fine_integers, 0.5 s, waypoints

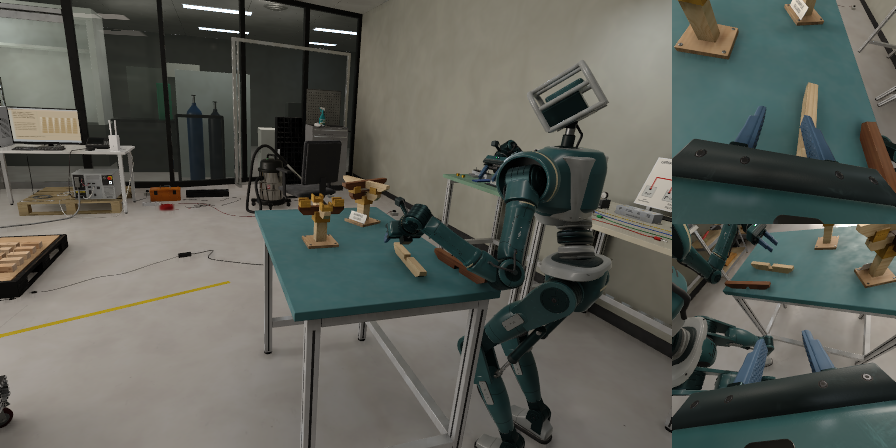R 373 -155 1049, -5 82 -58, 100 6 0, 50. L 334 481 894, 69 -38 -61, -49 -87 -1, 50. Base. Camera -472 1461 1325, 72 -63 -30, -65 -76 5
37340,-15510,104894,-15904,-16863,-8259,4968,33383,48091,89370,25581,-6708,12592,4958,0,0,0

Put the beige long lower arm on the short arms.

37333,-15503,104880,-15908,-16864,-8263,4968,24904,46732,85083,25433,-7146,12285,4957,-10,6,1
